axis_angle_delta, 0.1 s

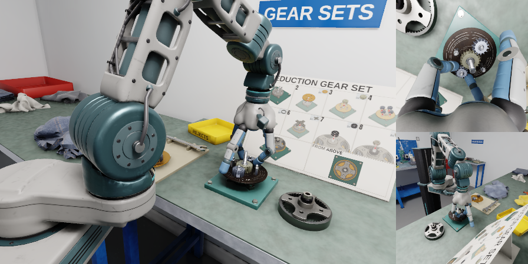R 378 -382 70, 0 0 -100, 60 80 0, 25, tips 0 -22 157, 106 0 152, 0 22 157, -106 0 152. Base. Camera -241 -349 371, 92 17 -36, 20 -98 4

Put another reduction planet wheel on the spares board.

position: 0.0 0.0 2.4; gripper: 1.0; thumb: 0.0 1.0 -0.4; index: -0.6 0.0 0.3; middle: 0.0 -1.3 -0.6; ring: -0.2 0.0 -0.2
base: 0.0 0.0 0.0
